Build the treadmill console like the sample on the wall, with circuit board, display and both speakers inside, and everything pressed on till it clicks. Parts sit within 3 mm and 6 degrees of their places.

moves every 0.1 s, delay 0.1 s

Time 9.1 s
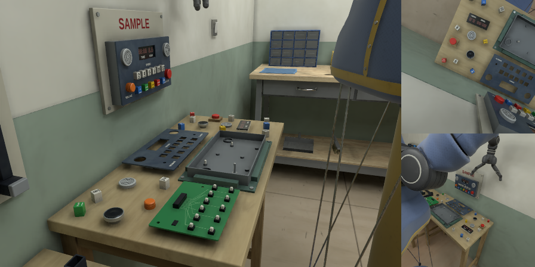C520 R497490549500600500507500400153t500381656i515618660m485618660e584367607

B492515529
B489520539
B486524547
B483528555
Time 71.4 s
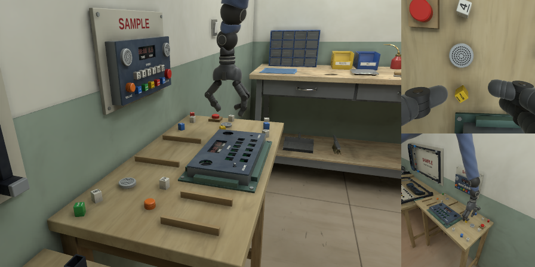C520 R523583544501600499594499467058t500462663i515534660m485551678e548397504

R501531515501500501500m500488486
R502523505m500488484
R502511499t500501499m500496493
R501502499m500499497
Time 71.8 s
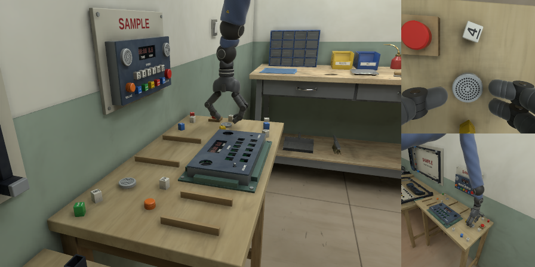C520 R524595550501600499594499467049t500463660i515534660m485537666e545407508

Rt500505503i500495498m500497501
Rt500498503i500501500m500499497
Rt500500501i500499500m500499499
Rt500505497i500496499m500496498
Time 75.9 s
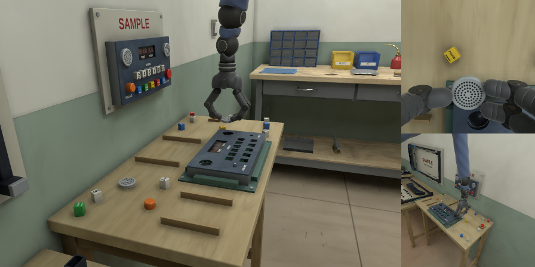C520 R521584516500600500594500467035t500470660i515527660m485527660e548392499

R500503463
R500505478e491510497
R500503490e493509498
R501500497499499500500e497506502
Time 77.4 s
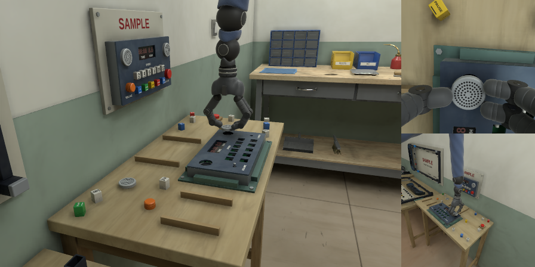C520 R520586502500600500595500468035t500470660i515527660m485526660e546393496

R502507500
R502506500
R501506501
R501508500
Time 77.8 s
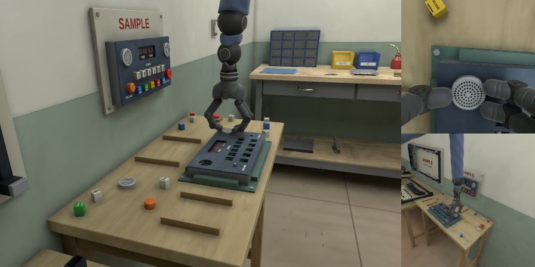C520 R520590502498600500595502468035t500470659i515528660m485527660e545395497

R501511500
R501515500
R501515500
hold
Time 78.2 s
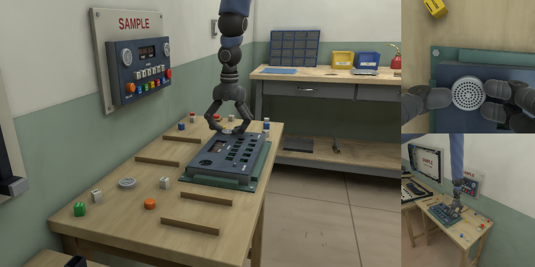C520 R520591502498600501595502468036t500470657i515528659m485527659e544397498

hold
hold
R502504500t500509497i500491497m500491497
R502498500t500500501i500499500m500499500
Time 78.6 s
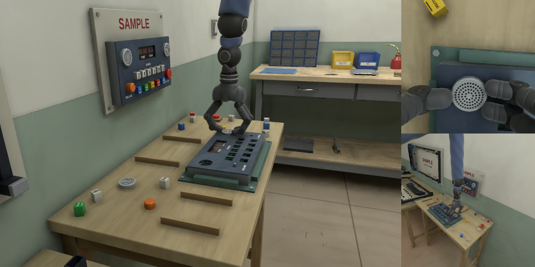C520 R520591502498600500595502468036t500470657i515529659m485528660e544397498

R502497500t500498500i500501500m500501500
R502496500t500497500i500503500m500503500
R502490500t500496500
R502484500t500498500m500503500
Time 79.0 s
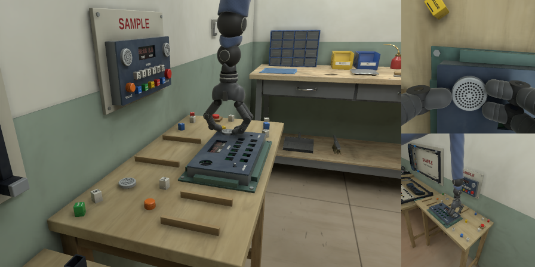C520 R520590502498600500595502468040t500468657i515531659m485530660e545395497

R502482500t500499501
R502484499i500501500m500502500
R501491500
hold
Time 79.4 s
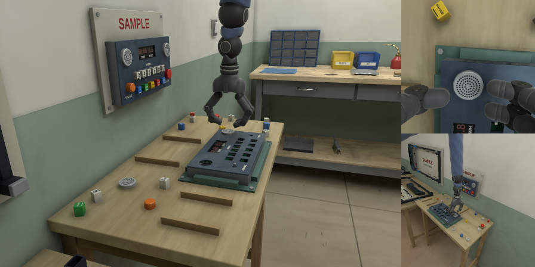C520 R520583502498600501595502468043t500466658i515532660m485532660e548389495

R501499500
hold
hold
hold
R498496508500504501500t500506500i500492500m500492500
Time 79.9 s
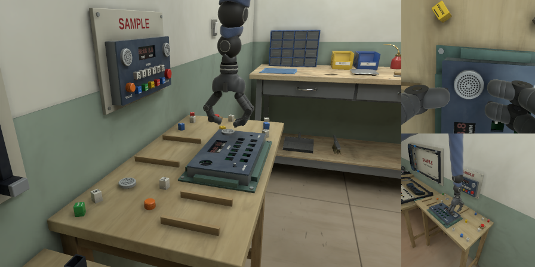C520 R520583502498600500595502468043t500466658i515532660m485532660e548389495

R493493519500509501500i500489500m500489500
R486494534500516502500m500494500
R480497548499522503500t500503500i500496500m500495500
R476499555498526503500i500498500
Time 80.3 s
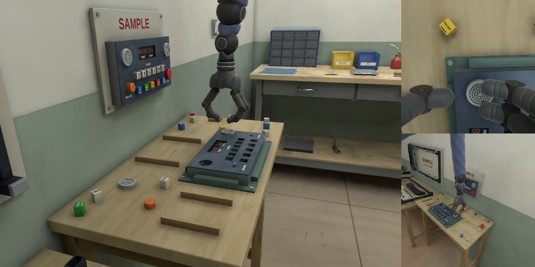C520 R515582513496600501587504451029t500472658i515522660m485524660e551390500

R475500558498528503500t500502500
R474499559498529503500t500503500
R475499559498529503500t500501500i500499500m500498500
R475498558498528504500t500506497i500494498m500494497
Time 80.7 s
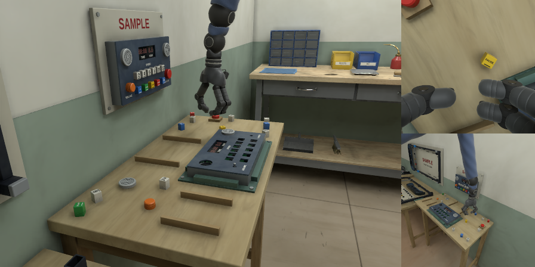C520 R503582539492600499558504418025t500475658i515522660m485522660e554397511

R475499557498528504500t500502499i500499500m500498499
R474499558497528504500t500507497i500496498m500496498
R475501557497527503500t500499502i500503502m500503502
R477509553497526503500i500503501
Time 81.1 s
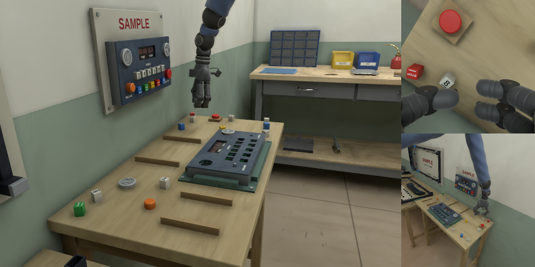C520 R492582566486599498517501402016t500479656i515518658m485518658e557408523

R479516545497523503500e492547518
R486520529498515502500e485543506
R494520512500506502500e485534500
R499512502e491522500
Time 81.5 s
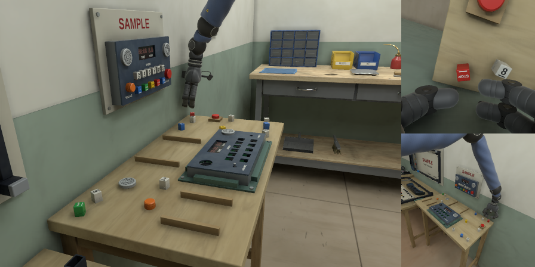C520 R484590583483599497489495401022t500477659i515521660m485521660e554422527

hold
hold
hold
hold
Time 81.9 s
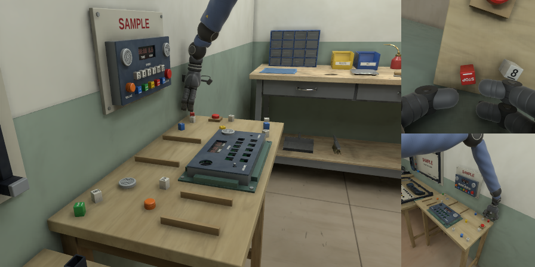C520 R484591583482598498489496401022t500477659i515522660m485521660e554423527

hold
R500500499500501500500
hold
R501498498
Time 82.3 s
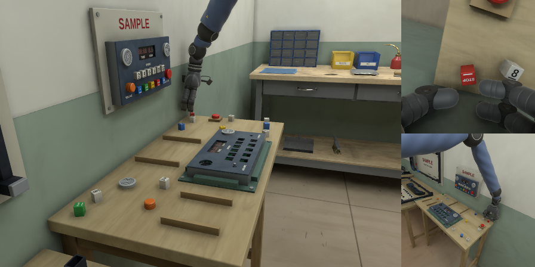C520 R484592583482598498488496401022t500477659i515522660m485521660e553423528

hold
hold
hold
R504500500500499500500
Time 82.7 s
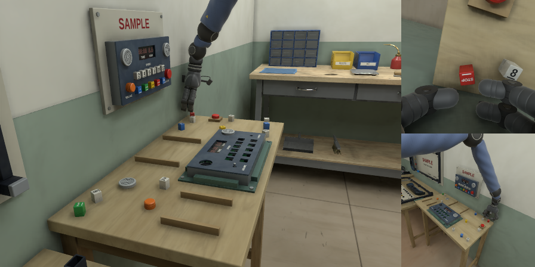C520 R484592583482598499488496401022t500477659i515522660m485521660e554423527

R507501500
R506505500
R503508499
R501506499
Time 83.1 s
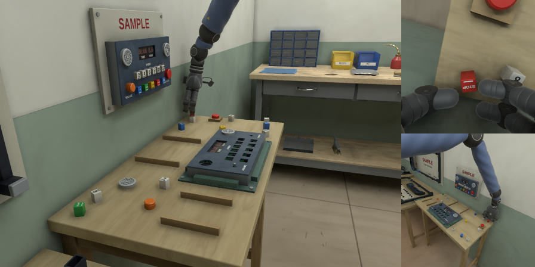C520 R486595583482598498489496401022t500477659i515522660m485521660e553425528

hold
hold
hold
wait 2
R501498499
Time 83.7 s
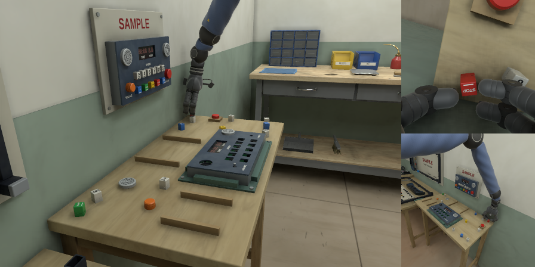C520 R486595583482598498489496401022t500477659i515522660m485521660e553425528

R501497499
hold
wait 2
Rt500506500i500495500m500495500
hold
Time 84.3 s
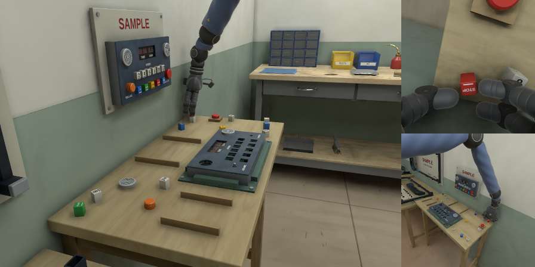C520 R486595583482598498489496401021t500478659i515521660m485521660e553425528

Rm500495500
Rt500504500i500495500m500496500
Rt500499499i500499499m500499499
Rt500501498i500498499m500499499
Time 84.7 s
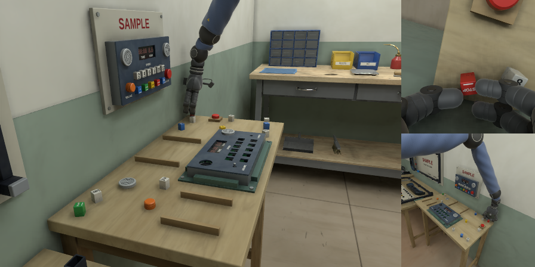C520 R486595583482598498489496401012t500482659i515518661m485515660e553425528

R501499499
Rt500503498i500497499m500498499
Rt500503499
hold
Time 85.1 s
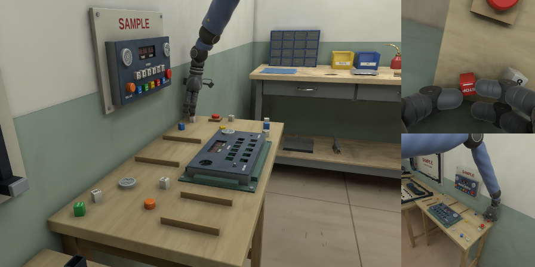C520 R486595583482598498489496401011t500482658i515517660m485514659e553425528

hold
R501489498
R502478496
R508466487500501500500
R514462473500503499500
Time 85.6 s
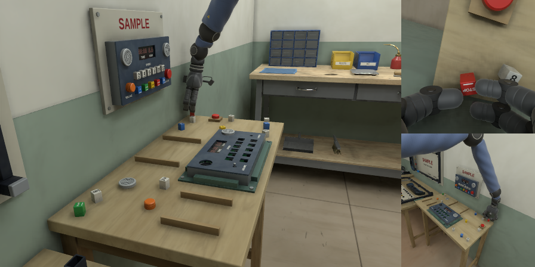C520 R486589581482598498489496401011t500482658i515517660m485513659e556416527

R520470459500504499500
R524485449500505500500
R525495444499506500500
R525498444499506499500
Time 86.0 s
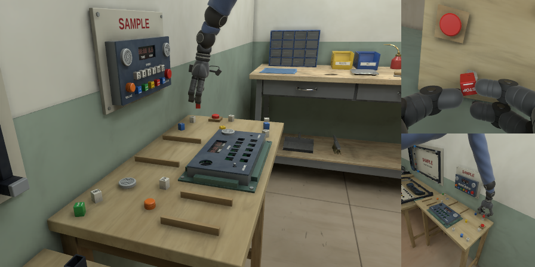C520 R495579562482598500482497402011t500482658i515517660m485513659e562399523

R526499444499505499500
R527498443499505499500e500489492
R528498443499506499500
R527498445499506499500
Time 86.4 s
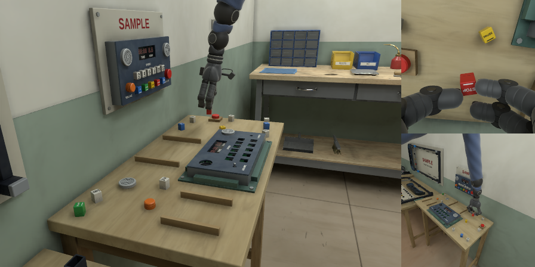C520 R506579537482598501473496404011t500482658i515517660m485513659e564391519

R526499444499506499500
R526498445499506499500
R526498445499505499500
R527498445499505499500
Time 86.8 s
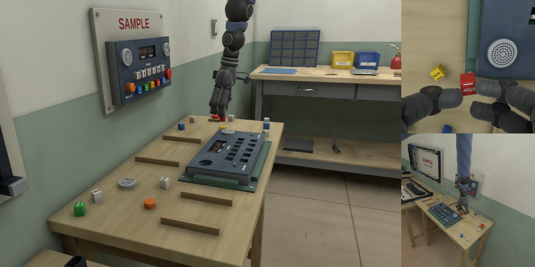C520 R516579515483599502465496406011t500482658i515517660m485513659e565389517

R527499445500506499500
R527499445500506500500
R526501447499505500500
R523504453499505499500
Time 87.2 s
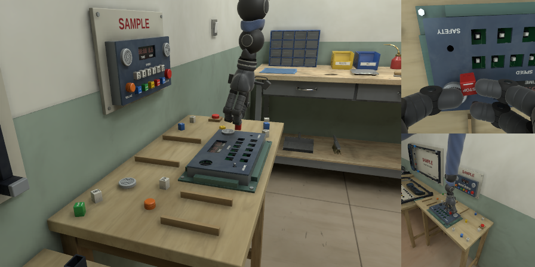C520 R529579488483599503456496410011t500482658i515517660m485513659e562390515

R517508466
R509510481500502500500
R505507492
hold
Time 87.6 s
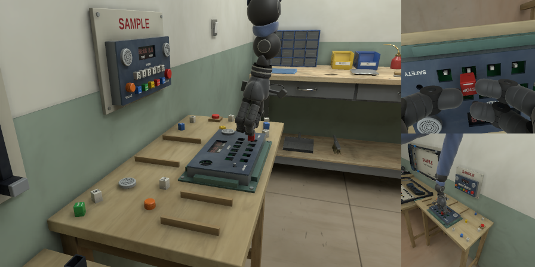C520 R535583475484599504452496413011t500482658i515517660m485513659e556397514

hold
Rt500502499i500495498
hold
hold
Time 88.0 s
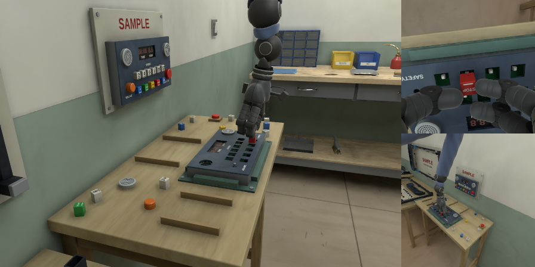C520 R535583475484599504452495413011t500482658i515517660m485513659e556397514

hold
R501500500
hold
R501499501
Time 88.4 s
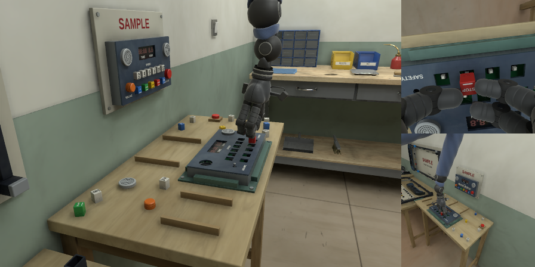C520 R535584475484599504452495413011t500482658i515517660m485513659e556397514

hold
R501498500
R501499500
R500501500500501500500
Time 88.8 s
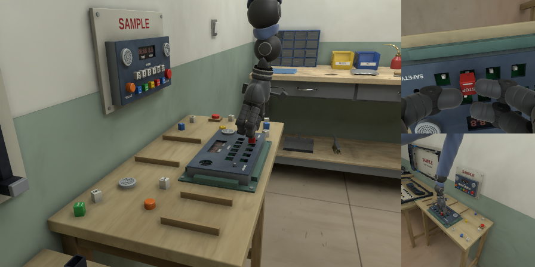C520 R535584475484599504452495413011t500482658i515517660m485513659e556397514

R500503500501502500500
R501504500
R501504500
R501505500
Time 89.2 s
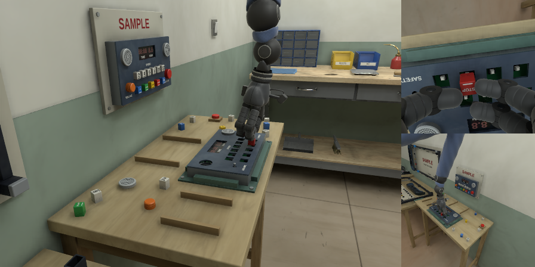C520 R535586475484599505450496413011t500482658i515517660m485513659e554400514

R502506500
R502506500
R502504500
hold
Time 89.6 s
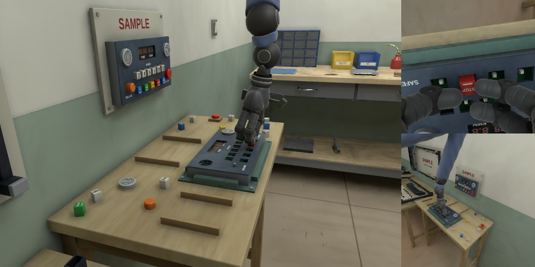C520 R535589475484599505450496413011t500482659i515517660m485513659e552403514

hold
R501498500
hold
R501499500t500501500i500498499
Rt500501500i500499500
R501497500t500498500i500502500m500502500
